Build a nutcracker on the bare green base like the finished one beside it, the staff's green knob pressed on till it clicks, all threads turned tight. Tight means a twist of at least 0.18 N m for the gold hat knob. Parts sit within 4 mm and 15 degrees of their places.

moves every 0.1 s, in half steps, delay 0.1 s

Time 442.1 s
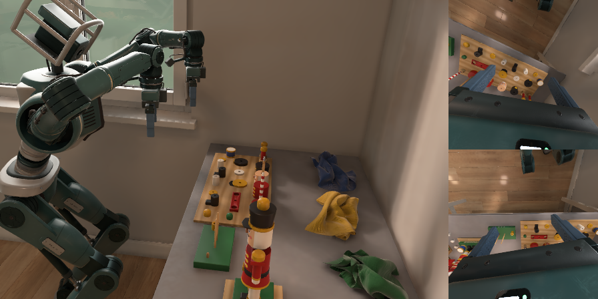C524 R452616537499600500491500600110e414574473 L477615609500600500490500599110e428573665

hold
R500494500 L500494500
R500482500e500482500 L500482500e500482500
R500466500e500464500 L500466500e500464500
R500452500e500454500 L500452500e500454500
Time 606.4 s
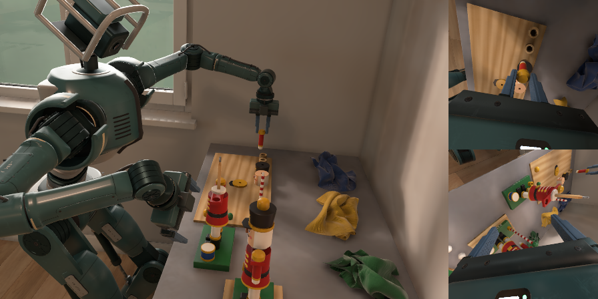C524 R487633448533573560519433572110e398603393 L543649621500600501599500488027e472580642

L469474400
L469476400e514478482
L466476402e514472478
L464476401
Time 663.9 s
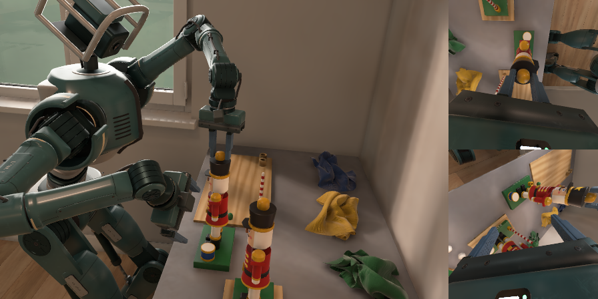C524 R487633448533573560519433572110e398603393 L504617495501600499406501533026e484548567

hold
L500500500500508500500
L500500500500546500500
L500500500500586500500e515520507
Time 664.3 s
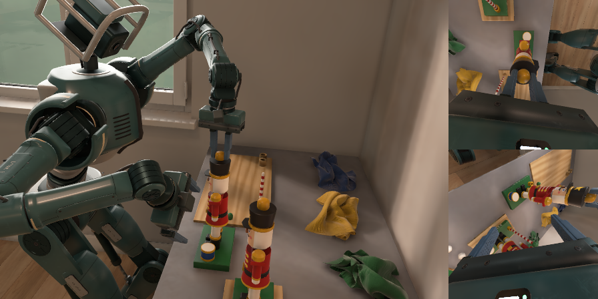C524 R487633448533573560519433572110e398603393 L504617495501600499406501535025e485548567

L500500500500606500500
L500500500500608498500
L500500500500610498500e517524505
L500500500500610498500
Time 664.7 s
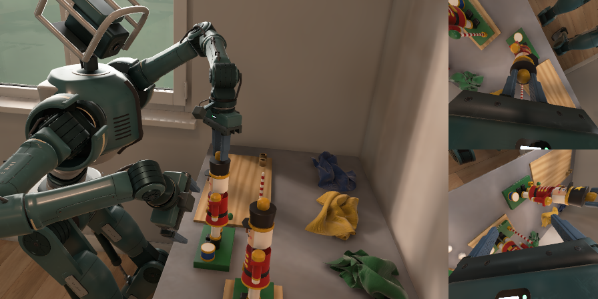C524 R487633448533573560519433572110e398603393 L504617495501600499451501587025e488553569

L500500500500610498500
L500500500500610500500e515524505
L500500500502610500500
L500500500502610498500e510520500
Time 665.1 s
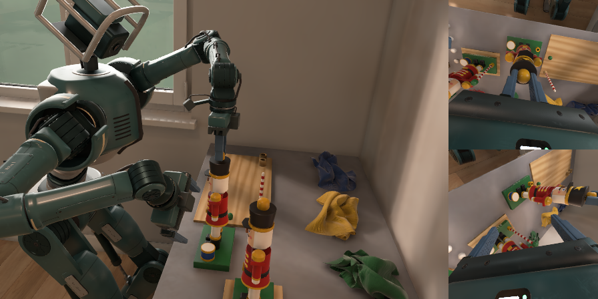C524 R487633448533573560519433572110e398603393 L504617495501600499539501592025e493560570

L500500500500610498500
L502500502500610498500
L500500500500610498500e510522500
L500500500502610498500
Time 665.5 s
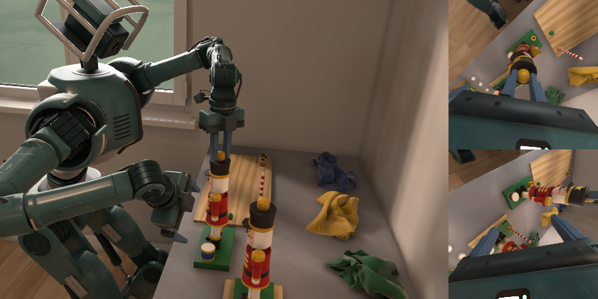C524 R487633448533573560519433572110e398603393 L504617495501600499593500536025e495565570

L500502500502610498500e505514495
L500502500500610500500
L500502500500610498500
L500502500500610498500e506516499
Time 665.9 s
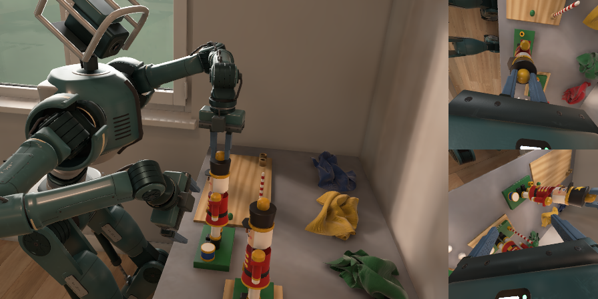C524 R487633448533573560519433572110e398603393 L504617495500600499594499467025e496568570

L500502500500610498500
L500502500500610498500
L502502500500610498500e504514499
L502502500500610498500
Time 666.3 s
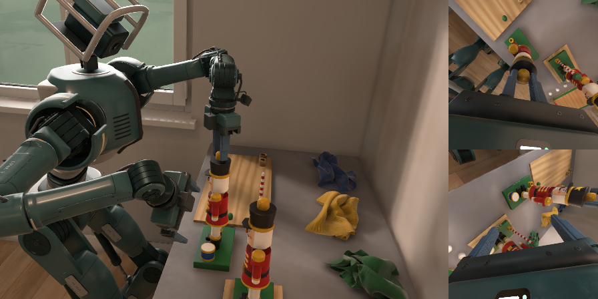C524 R487633448533573560519433572110e398603393 L504617495500600499541499409025e497572570

L500502500500610498500
L500502500502610498500e502514498
L500502500502612498500
L500500502500610500500e502510498
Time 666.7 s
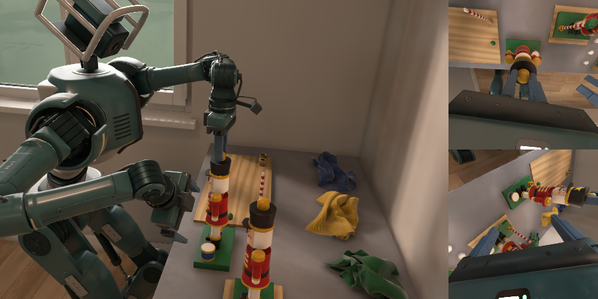C524 R487633448533573560519433572110e398603393 L504617495501600499462500407025e498575569

L500500502500610500500
L500500500500604500500
L500500500502566498500
L500500500500524500500
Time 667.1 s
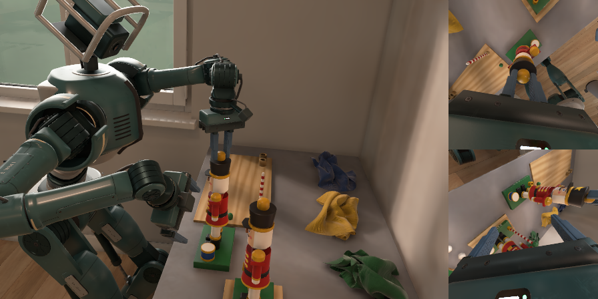C524 R487633448533573560519433572110e398603393 L504617495500600499405500468025e499578568

L502500500500504500500
hold
hold
L500500500500500500510
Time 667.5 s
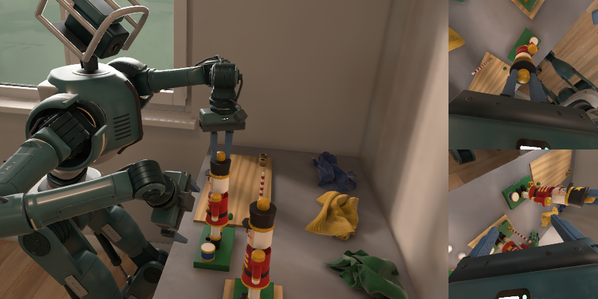C524 R487633448533573560519433572110e398603393 L504617495500600500404500472025e499578568

L500500500500500500507
hold
hold
L500500500500492500500
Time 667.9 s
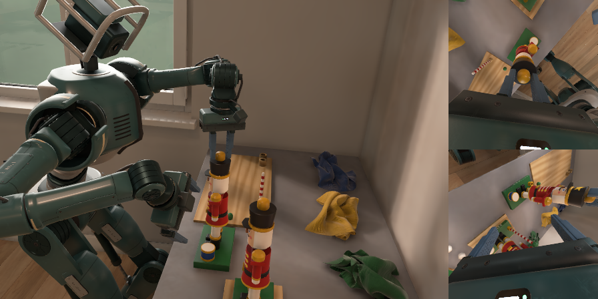C524 R487633448533573560519433572110e398603393 L504617495500600500404500472032e499578568

L500500500500454500500e498486502
L500500500500414500500
L500500500500394500500
L500502500500392500500
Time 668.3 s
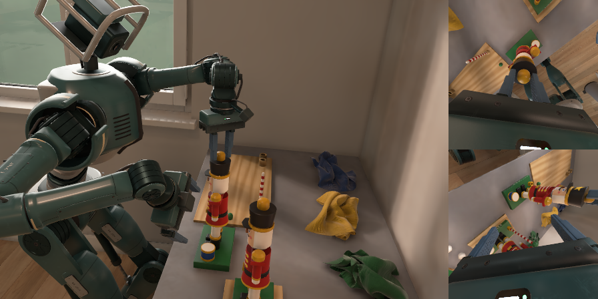C524 R487633448533573560519433572110e398603393 L504617495500600500424500435032e498576569

L500500500498390500500e497486504
L500500500498390502500
L500500500500390502500e495482503
L500500500500390502500
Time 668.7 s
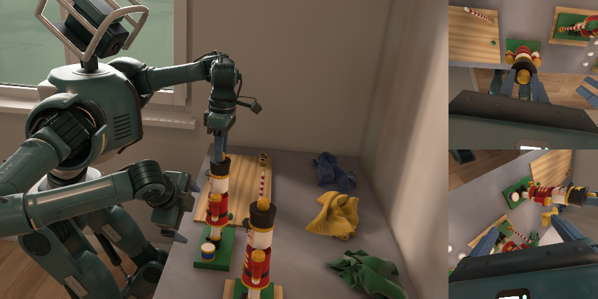C524 R487633448533573560519433572110e398603393 L504617495500600499493499400032e498573569

L498498500500388500500
L500500500500390500500e495486505
L500500500500390502500
L500500500500390502500e493480503
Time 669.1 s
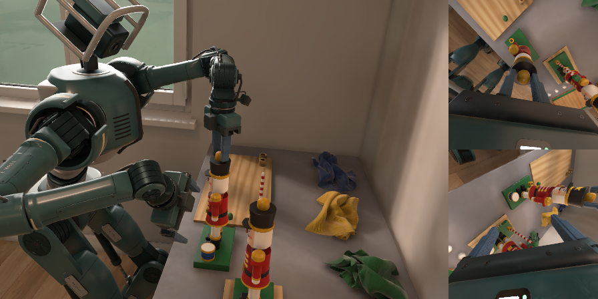C524 R487633448533573560519433572110e398603393 L504617495501600500560499420032e497571570

L500500500500390502500
L500500500500390500500
L500500500500390500500e492480500
L498500500498390502500
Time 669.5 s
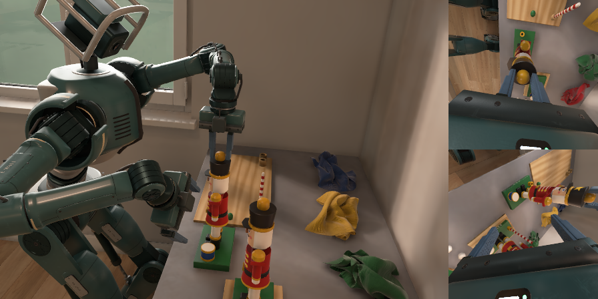C524 R487633448533573560519433572110e398603393 L504617495501600500600499499032e495566570

L498500500498390502500e490476500
L500500500500390502500
L500500500500390500500
L500500498500390500500e488476498
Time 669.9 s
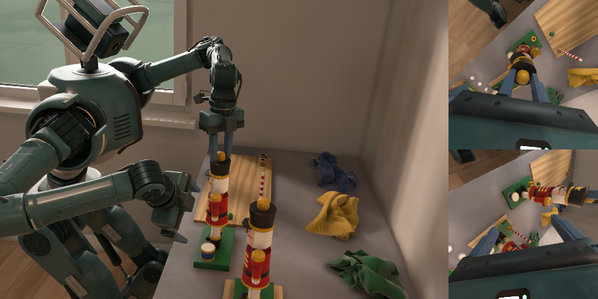C524 R487633448533573560519433572110e398603393 L504617495500600499577500564032e494562570

L500500500500390502500
L500498500498390502500e486474497
L500500500500392500500
L500500500500392500500e483474495
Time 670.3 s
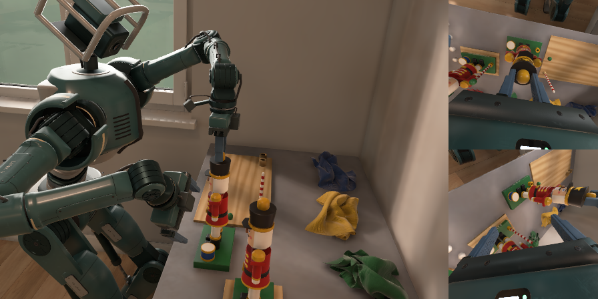C524 R487633448533573560519433572110e398603393 L504617495501600499507501600032e491557569

L500500500498390502500
L500500500498388502500e481472494
L500500500500390502500
L500500500500398500500
